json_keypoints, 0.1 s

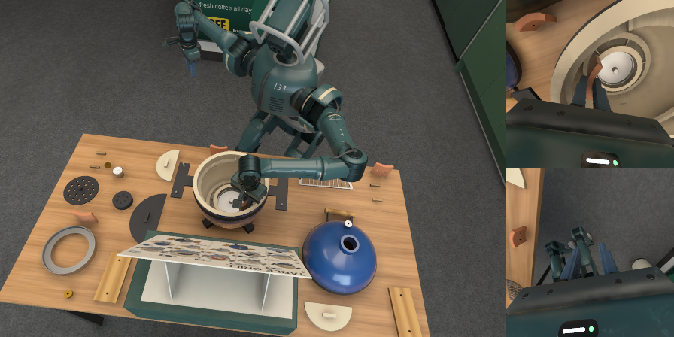R 256 -303 1001, 1 0 -100, -25 -97 0, 33. L 469 265 925, -5 -2 -100, 17 -99 1, 12. Base. Camera 851 605 1879, -42 -37 -83, -72 70 5
{"right": {"points": [254.7, -302.4, 1120.9, 262.3, -277.3, 1000.8, 249.0, -328.7, 1001.0]}, "left": {"points": [475.6, 266.7, 1044.9, 472.2, 248.9, 925.2, 466.8, 280.9, 925.0]}, "base": [0.0, 0.0, 0.000]}

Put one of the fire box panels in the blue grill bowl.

{"right": {"points": [254.5, -302.6, 1120.9, 262.2, -277.5, 1000.9, 248.8, -328.8, 1001.0]}, "left": {"points": [475.4, 266.8, 1039.0, 471.2, 255.1, 919.2, 467.8, 274.8, 919.0]}, "base": [0.2, -0.1, 0.000]}
